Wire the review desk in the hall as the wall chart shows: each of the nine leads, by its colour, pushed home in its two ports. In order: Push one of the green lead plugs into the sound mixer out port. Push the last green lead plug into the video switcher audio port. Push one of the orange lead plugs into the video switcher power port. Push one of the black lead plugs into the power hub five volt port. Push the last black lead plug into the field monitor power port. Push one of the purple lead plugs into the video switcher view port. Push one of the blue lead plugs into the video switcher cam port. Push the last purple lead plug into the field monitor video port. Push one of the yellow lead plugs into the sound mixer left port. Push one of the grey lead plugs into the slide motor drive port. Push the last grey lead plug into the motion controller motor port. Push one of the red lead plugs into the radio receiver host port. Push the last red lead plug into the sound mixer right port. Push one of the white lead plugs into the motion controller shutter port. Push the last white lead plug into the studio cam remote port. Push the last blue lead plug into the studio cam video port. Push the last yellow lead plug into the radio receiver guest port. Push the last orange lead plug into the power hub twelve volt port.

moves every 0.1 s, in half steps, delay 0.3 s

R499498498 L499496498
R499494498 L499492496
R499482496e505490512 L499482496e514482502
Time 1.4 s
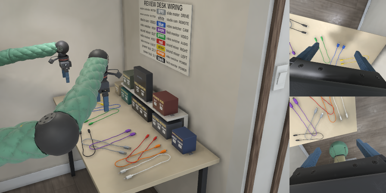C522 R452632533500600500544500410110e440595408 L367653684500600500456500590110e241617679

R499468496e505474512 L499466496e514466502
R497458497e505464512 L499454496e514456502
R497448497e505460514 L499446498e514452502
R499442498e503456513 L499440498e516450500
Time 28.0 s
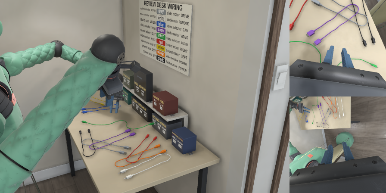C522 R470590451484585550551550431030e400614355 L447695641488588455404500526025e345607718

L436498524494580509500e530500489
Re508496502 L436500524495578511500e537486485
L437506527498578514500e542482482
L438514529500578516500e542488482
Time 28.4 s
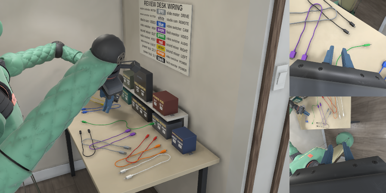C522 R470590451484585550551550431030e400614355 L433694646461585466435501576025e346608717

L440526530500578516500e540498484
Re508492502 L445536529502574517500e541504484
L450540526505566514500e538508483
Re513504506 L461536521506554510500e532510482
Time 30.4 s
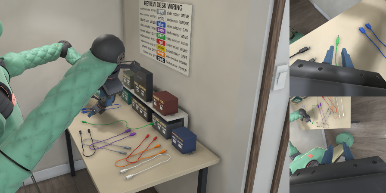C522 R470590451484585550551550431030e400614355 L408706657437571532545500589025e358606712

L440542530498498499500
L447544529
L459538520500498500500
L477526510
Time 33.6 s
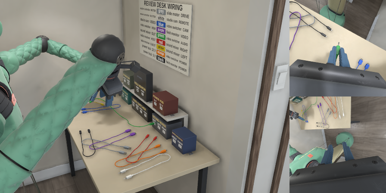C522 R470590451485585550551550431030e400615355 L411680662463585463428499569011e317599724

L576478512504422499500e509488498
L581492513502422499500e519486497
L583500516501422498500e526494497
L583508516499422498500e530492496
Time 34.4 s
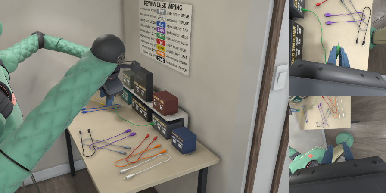C522 R470590451484585550551550431030e400614355 L442668666517589458408499461011e313592724

L543548511493436488500
L533544509495444488500e525514498
L527542507497448489500e525552500
L525542507499448487500e522570502
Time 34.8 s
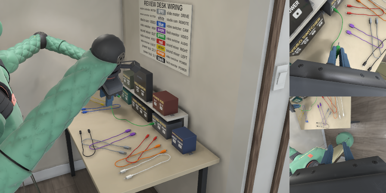C522 R470590451485585550551550431030e400614355 L456677670543585469443499418011e318593724

L526542511499446487500e527570499
L528544512501446488500
L539550517504442486500
L552554522504436485500
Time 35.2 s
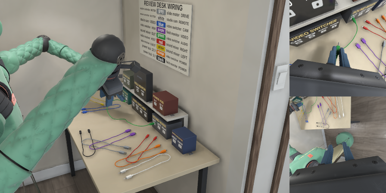C522 R470590451485585550551550431030e400614355 L464686671559580488481499402011e321600724

L553560525504444486500e581572474
L549560525505458491500e578560471
L534554519505476495500e558548476
L521550514503490497500e543540480
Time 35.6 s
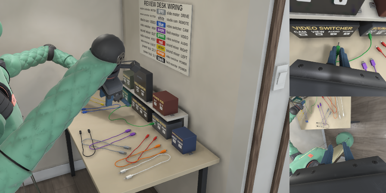C522 R470590451485585550551550431030e400615355 L473697675565574516525499403011e331616722

L512532509502496499500e528522487
L505522503e523516490
L501510502e514512493
L499502502e512506495
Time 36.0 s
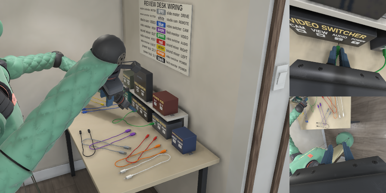C522 R470590451484585550551550431030e400614355 L482709680564570532545500411011e342626718

hold
hold
hold
hold
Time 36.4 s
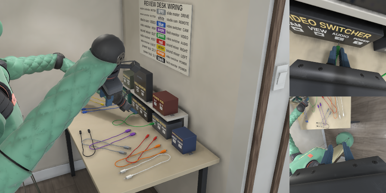C522 R470590451485585550551550431030e400614355 L483713680563570532545500411011e344628717

hold
hold
L503496503
L512496509
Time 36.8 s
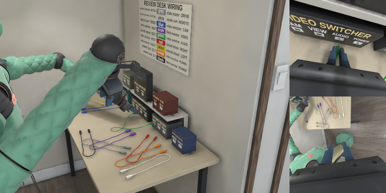C522 R470590451485585550551550431030e400614355 L483713680563570532545500411011e344628717

L519496513
L523496514
L520498511
L516498510
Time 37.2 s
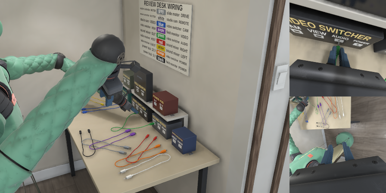C522 R470590451485585550551550431030e400614355 L485712681563570532545500411011e344628717

hold
L508498508
hold
L507498506
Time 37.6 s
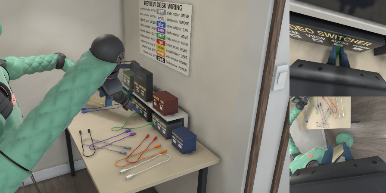C522 R470590451485585550552550431030e400614355 L488712683563571532545500411011e347628716

L507498506
hold
L509498506
hold
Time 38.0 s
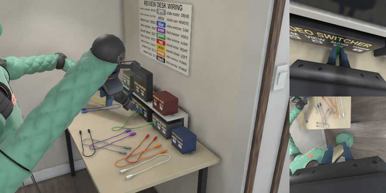C522 R470590451484585550551550431030e400614355 L489712683563571532545500411011e347628716

hold
L498498501501500498500
L498498501501500496514
hold
L499498502
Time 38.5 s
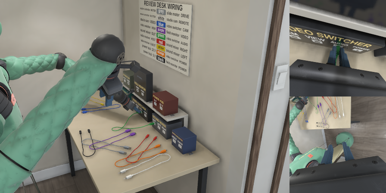C522 R470590451485585550551550431030e400614355 L489712683562571532545501411011e348628715

hold
L494496500
L486488496
L478476490
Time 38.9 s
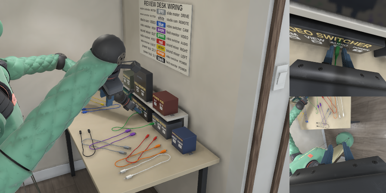C522 R470590451484585550551550431030e400614355 L489713683563570533545500411025e347628716

L463460476
L453446459500500500503e483476510
L452436438e495476505
L461438419500498500500e513484497
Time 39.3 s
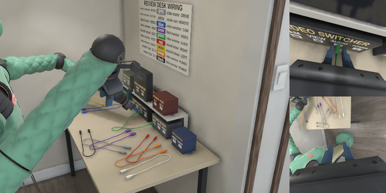C522 R470590451484585550551550431030e400614355 L487710682564570533545500411025e345628716

L481452400e545490485
L505466389500498500500e571500473
L525482384499496502500e596512457
L537494386499496502500e605516449
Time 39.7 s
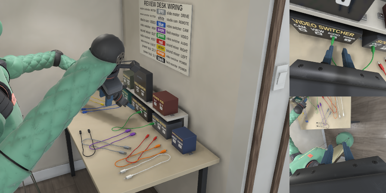C522 R470589451485585550551550431030e400614355 L478698669564570533546500411028e342623718

L546496382498496499500e614518437
L549496387500496500500e612520430
L548498382500496500500e612522422
L545504384500496500500e605524418
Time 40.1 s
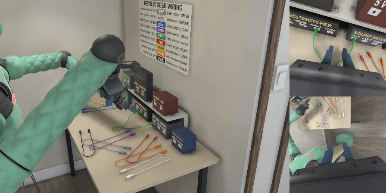C522 R470590451484585550551550431030e400614355 L483694644562570534548500412028e360624710

L540516389500496500500e597528414
L537526386e593532409
L532538388500496500500e583542406
L529542392e573546406
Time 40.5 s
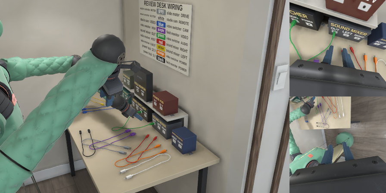C522 R470590451484585550551550431030e400614355 L493694619561571536550500414028e382628695

L523542405498498499500e561544411
L517538420499498498500e550536420
L511528443e535530439
L508516463500500500500
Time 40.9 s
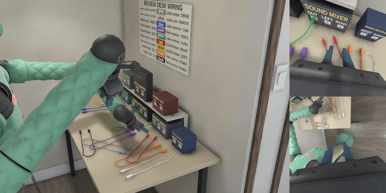C522 R470590451484585550551550431030e400614355 L502703594560571538553501415028e400636676

L502504484
hold
hold
hold
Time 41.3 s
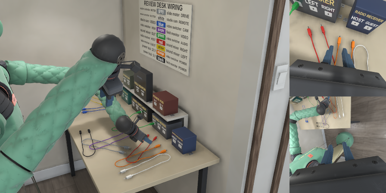C522 R470590451484585550551550431030e400614355 L505710581560571538554500416028e408641664

L516506510
L533518523500498500500
L547530533
L553538535501498498500
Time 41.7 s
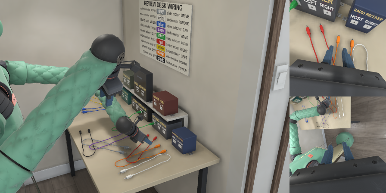C522 R470590451485585550551550431030e400614355 L506710580559571538554500416028e408642664

L536532526
L517520513498500499484e509510482
L503510505498500499500
L498506501
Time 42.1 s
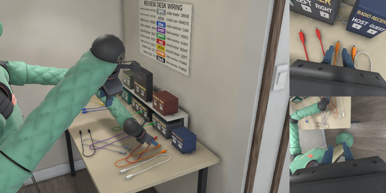C522 R470590451485585550551550431030e400614355 L516717586559571539555500416028e408645661

L498504501
L498502501
hold
L498500501500500500494
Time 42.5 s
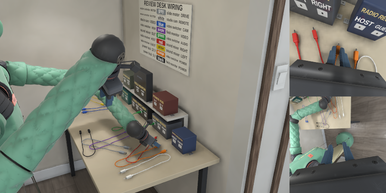C522 R470590451485585550551550431030e400614355 L518721587559571539555500417013e408646661

L498498501500500500494
L498498501500500500494
hold
hold
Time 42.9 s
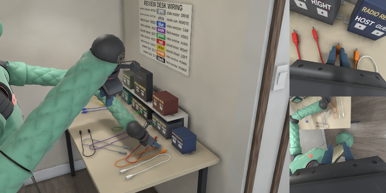C522 R470590451484585550551550431030e400614355 L518721587559571539555500417012e408646660

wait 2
L496486501
L494468498
L487438494
L478416490
L474396489e508450510
L474384487e511442507
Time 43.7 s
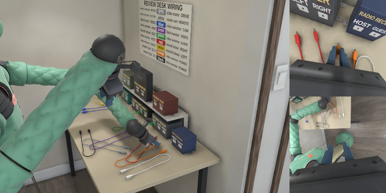C522 R470590451484585550551550431030e400614355 L517717587559571539555500417012e408645661

L482372489e511438505
L487374494e509440505
L490370497500502500500e510436501
L491374495
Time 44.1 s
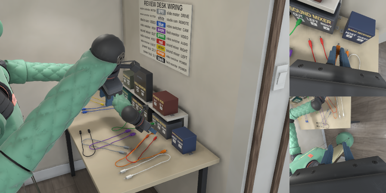C522 R470590451485585550551550431030e400614355 L512694584559571539555499416012e409634665

L488370493
L485370494
L489370495e508434494
L498374501e507430489
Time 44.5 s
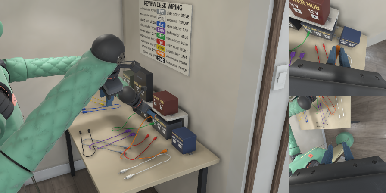C522 R470590451484585550551550431030e400614355 L511666583560571538554499416012e409619668

L508374508502502501500e505438491
L515372512e506440485
L519374515
L521374516
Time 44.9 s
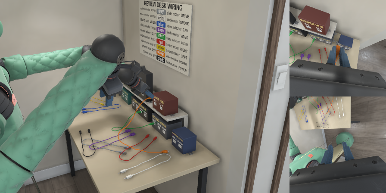C522 R470590451485585550551550431030e400614355 L510638582560571538554500416012e409604669

L523374514
L523372516499502498500
L519388515
L515402514
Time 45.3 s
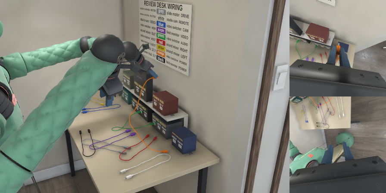C522 R470590451484585550551550431030e400614355 L515611586559571538553500415012e409590668

L510430509
L504458507
L501478504
L498490501
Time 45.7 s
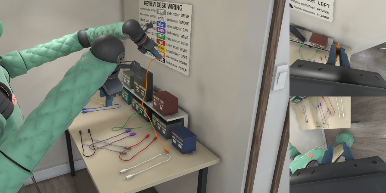C522 R470590451485585550551550431030e400614355 L519589588560571537553499415012e408579665

hold
hold
L496498501
hold
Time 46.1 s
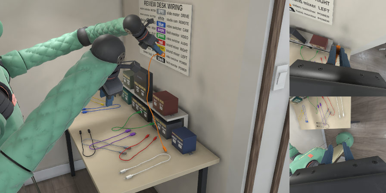C522 R470590451484585550551550431030e400614355 L520585589560571537553500415012e408576664

hold
hold
hold
hold
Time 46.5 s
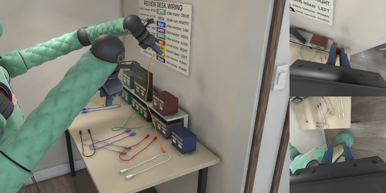C522 R470590451485585550551550431030e400614355 L520585589560570537553500415012e408576664

L482496512
L469498525
L448500546500502500500
L429502564
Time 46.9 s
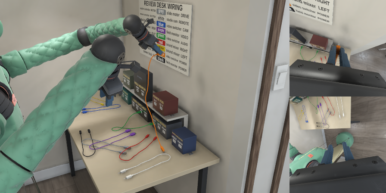C522 R470590451484585550551550431030e400614355 L520585589560571537553500415012e408576664

L410502580e441510575
L400504589499500502500
L395504592
L398504589
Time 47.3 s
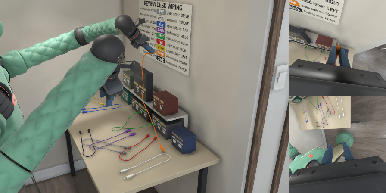C522 R470590451484585550551550431030e400614355 L508586600561570537552500414012e400578675

L395504592
L397504593499502502500e402520573
L394506594e389520574
L394504594
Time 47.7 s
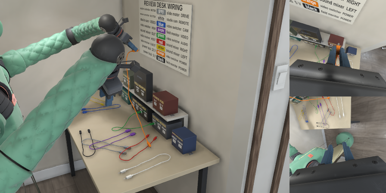C522 R470589451485585550551550431030e400614355 L485587619561570536551499414012e381581695

L395504592
L397504591
L397506593500502500500e367526547
L397506593e361526540
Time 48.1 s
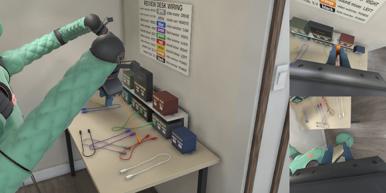C522 R470589451485585550551550431030e400614355 L463589640561571536551500414012e355585712

L397504593e359528531
L394504594e353530523
L397504591e354528513
L397506593499502502500e346526503
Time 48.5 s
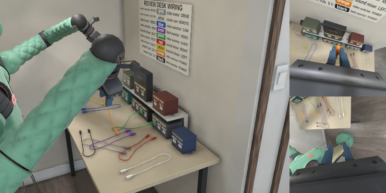C522 R470590451485585550551550431030e400614355 L440591660562570535550500413012e325591722

L399506593e347526492
L402508588
L422518574
L452534556
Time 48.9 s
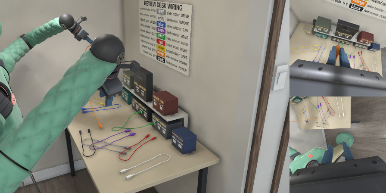C522 R470590451485585550551550431030e400614355 L418592680562571534549500413012e289597725

L497556526502502501500
L535576501
L563590482
L576596471
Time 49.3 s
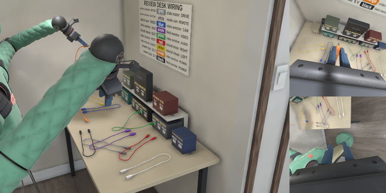C522 R469589451485585550551550431030e400614355 L404598694562571534549500413012e263602721

L579598467e585518516
L577596467501502498500e587518515
L577598467
L579600467
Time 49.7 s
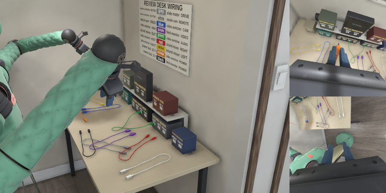C522 R470590451484585550551550431030e400614355 L419619690562571534548501412012e272606723

L581600468
L583602468
L581602468501502498500e599546493
L579598467e594546490
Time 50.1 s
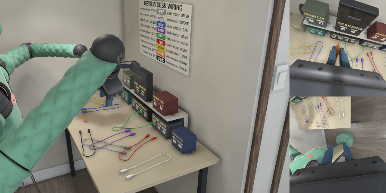C522 R470590451485585550551550431030e400614355 L437641682562571534547501412012e291612726

L579600467e597552484
L575600466e594556480
L574600464501502498500e592556475
L574600464e589556470
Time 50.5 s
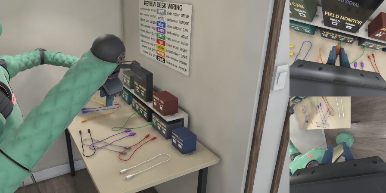C522 R470590451484585550551550431030e400614355 L456664675563570533546501411012e312622725

L574594470e588554465
L575590476e580556463
L568584487e572550463
L557572496e556542467
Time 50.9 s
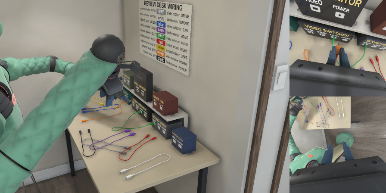C522 R470590451484585550551550431030e400614355 L473687667563570533546501411012e332634720

L540560504e540532475
L527548509
L514530510
L507518506
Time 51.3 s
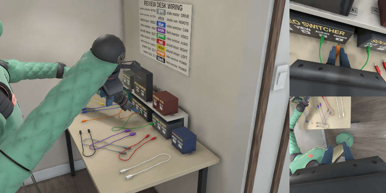C522 R470590451484585550551550431030e400614355 L488706664563570533545500411012e346644713

hold
hold
L499496502500502500500
hold
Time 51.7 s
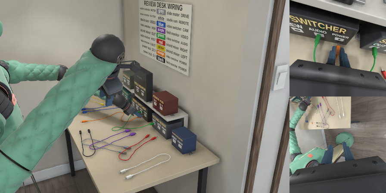C522 R470590451485585550551550431030e400614355 L491713666564570533545500411012e349648710

L498498501
L498498501
L507496506
L515494512
L519494513
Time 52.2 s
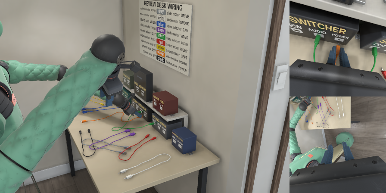C522 R470590451485585550551550431030e400614355 L491713666564570532545500411012e349648710

L521496514
L517496513501498498500
L514496510
L508496508
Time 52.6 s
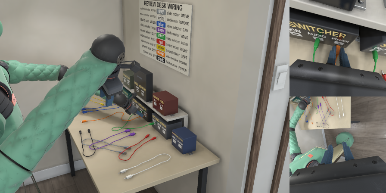C522 R470590451485585550551550431030e400614355 L494713668564570532545500410012e351648709

hold
L506496508
L508496508
hold
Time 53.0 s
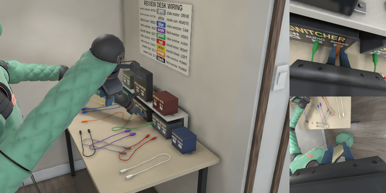C522 R470590451484585550551550431030e400614355 L496713668563571532545500411012e352648709

hold
hold
L499498502501500498500
L499498504501500498514
hold
